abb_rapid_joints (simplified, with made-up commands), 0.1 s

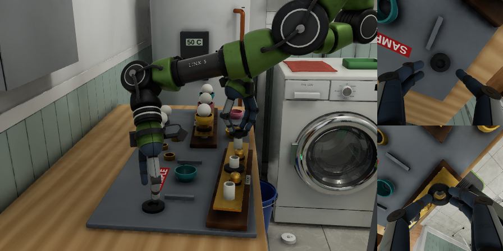R joints -31 -17 108 11 -52 164, 365 -32 119, 0 0 -100, -72 -69 0, 32, tips 0 -24 145, 12 25 146, -12 25 146. L joints -5 22 54 -35 -96 -60, 553 238 67, 0 -1 -100, -37 93 -1, 61, tips 0 40 145, 12 -39 146, -12 -39 147. Torso joints 760. Base. Camera 373 971 470, 12 -94 -33, -99 -13 -1
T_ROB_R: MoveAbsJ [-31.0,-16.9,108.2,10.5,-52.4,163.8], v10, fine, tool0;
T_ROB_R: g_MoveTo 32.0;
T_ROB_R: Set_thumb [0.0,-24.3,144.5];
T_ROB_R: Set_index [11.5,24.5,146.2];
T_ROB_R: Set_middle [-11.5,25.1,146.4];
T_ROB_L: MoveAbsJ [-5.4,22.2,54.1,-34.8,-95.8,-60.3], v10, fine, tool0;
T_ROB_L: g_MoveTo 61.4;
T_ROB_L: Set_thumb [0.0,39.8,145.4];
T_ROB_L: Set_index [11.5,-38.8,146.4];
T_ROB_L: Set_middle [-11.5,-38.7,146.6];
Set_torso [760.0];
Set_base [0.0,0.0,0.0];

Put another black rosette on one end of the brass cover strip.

T_ROB_R: MoveAbsJ [-31.0,-16.8,106.8,10.7,-51.1,163.5], v60, fine, tool0;
T_ROB_R: g_MoveTo 17.3;
T_ROB_R: Set_thumb [0.0,-18.0,142.8];
T_ROB_R: Set_index [11.5,20.1,144.5];
T_ROB_R: Set_middle [-11.5,19.6,144.8];
T_ROB_L: g_MoveTo 61.9;
T_ROB_L: Set_thumb [0.0,39.9,145.4];
T_ROB_L: Set_index [11.5,-39.1,146.5];
T_ROB_L: Set_middle [-11.5,-39.1,146.6];
